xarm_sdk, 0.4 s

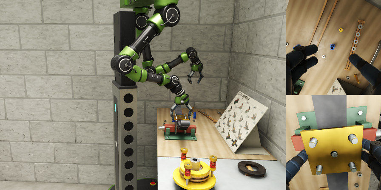R 194 -235 969, -1 1 -100, -94 35 1, 83, tips 0 -49 145, 12 51 147, -12 51 147. L 473 98 1128, -4 15 -99, 100 1 -4, 54, tips 0 36 145, 12 -35 147, -12 -34 146. Base. Camera -456 -1480 1435, 30 93 -23, 95 -30 1
right.set_servo_cartesian([193.6, -234.8, 968.8, 179.3, 0.6, -110.7])
right.set_gripper_position(562)
right.move_thumb(0.0, -49.4, 145.1)
right.move_index(11.5, 51.1, 146.6)
right.move_middle(-11.5, 51.1, 146.6)
left.set_servo_cartesian([472.8, 98.2, 1127.7, -177.5, -8.7, 90.1])
left.set_gripper_position(361)
left.move_thumb(0.0, 36.3, 145.4)
left.move_index(11.5, -34.5, 146.6)
left.move_middle(-11.5, -34.2, 146.3)
base.move(0.0, 0.0, 0.0)

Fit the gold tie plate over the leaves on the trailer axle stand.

right.set_servo_cartesian([193.2, -235.1, 965.6, 179.3, 0.6, -110.7])
right.set_gripper_position(461)
right.move_thumb(0.0, -31.4, 144.2)
right.move_index(11.5, 36.1, 146.6)
right.move_middle(-11.5, 35.1, 146.6)
left.set_servo_cartesian([472.6, 97.9, 1127.9, -177.4, -8.7, 90.1])
left.set_gripper_position(293)
left.move_thumb(0.0, 28.2, 145.4)
left.move_index(11.5, -26.5, 146.5)
left.move_middle(-11.5, -26.2, 146.3)
base.move(0.1, 0.0, 0.0)
